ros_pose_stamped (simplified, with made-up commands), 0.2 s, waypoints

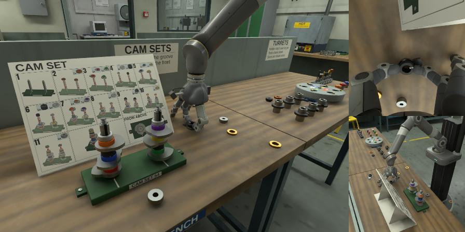R 639 5 11, 1 0 -100, 95 -30 1, 28, tips 0 -27 157, 30 112 167, 0 24 159, -30 112 167. Camera 206 516 362, 65 -63 -43, -68 -73 3
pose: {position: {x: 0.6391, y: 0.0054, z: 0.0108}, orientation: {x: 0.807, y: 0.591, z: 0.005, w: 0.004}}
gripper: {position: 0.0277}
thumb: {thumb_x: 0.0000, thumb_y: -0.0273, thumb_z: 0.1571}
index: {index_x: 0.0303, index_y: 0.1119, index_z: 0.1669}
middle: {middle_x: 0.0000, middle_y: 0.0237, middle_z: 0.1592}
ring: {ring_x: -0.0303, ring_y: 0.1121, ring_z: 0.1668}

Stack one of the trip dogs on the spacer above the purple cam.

pose: {position: {x: 0.6392, y: 0.0055, z: 0.0117}, orientation: {x: 0.807, y: 0.591, z: 0.005, w: 0.004}}
gripper: {position: 0.0127}
thumb: {thumb_x: 0.0000, thumb_y: -0.0134, thumb_z: 0.1509}
index: {index_x: 0.0303, index_y: 0.1039, index_z: 0.1719}
middle: {middle_x: 0.0000, middle_y: 0.0022, middle_z: 0.1489}
ring: {ring_x: -0.0303, ring_y: 0.1041, ring_z: 0.1718}
